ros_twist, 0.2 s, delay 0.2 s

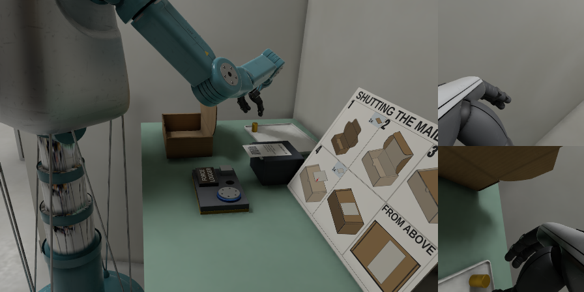R 540 -308 84, 41 -9 -91, 20 98 -1, 45, tips 15 17 124, 21 77 125, 4 77 125. L 350 193 228, 31 -93 18, -94 -34 -11, 96, tips 15 12 123, 21 -106 124, 4 -106 125. Base. Camera -529 -870 476, 77 50 -40, 56 -83 4

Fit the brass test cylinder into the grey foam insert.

right_twist: {linear: {x: 0.015, y: -0.005, z: -0.075}, angular: {x: 0.00, y: 0.00, z: 0.00}}
right_gripper: {position: 0.045}
right_thumb: {thumb_x: 0.000, thumb_y: 0.000, thumb_z: 0.000}
right_index: {index_x: 0.000, index_y: -0.005, index_z: 0.000}
right_middle: {middle_x: 0.000, middle_y: -0.005, middle_z: 0.000}
left_twist: {linear: {x: 0.000, y: 0.000, z: 0.000}, angular: {x: 0.00, y: 0.00, z: 0.00}}
left_gripper: {position: 0.096}
left_thumb: {thumb_x: 0.000, thumb_y: 0.000, thumb_z: 0.000}
left_index: {index_x: 0.000, index_y: 0.000, index_z: 0.000}
left_middle: {middle_x: 0.000, middle_y: 0.000, middle_z: 0.000}
cmd_vel: {linear: {x: 0.000, y: 0.000}, angular: {z: 0.00}}
